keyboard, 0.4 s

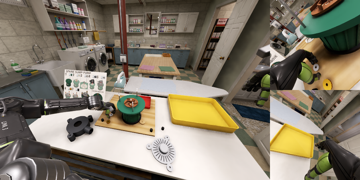R 470 213 291, 0 100 -1, 50 1 87, 96, tips 15 -12 123, 21 106 124, 4 106 125, -13 107 122, -28 104 102. L -182 534 474, -1 100 -1, -37 -1 -93, 36, tips 14 -21 124, 24 -72 125, 6 -72 125, -10 -41 59, -22 -41 53. Base. Camera 1423, 0 55 84, 100 0 0

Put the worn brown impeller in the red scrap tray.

L> d1 r64 w1 e2 x3 thumb 1 -10 -1 index 0 3 0 middle 0 2 -1 ring 0 2 7 little 1 1 6
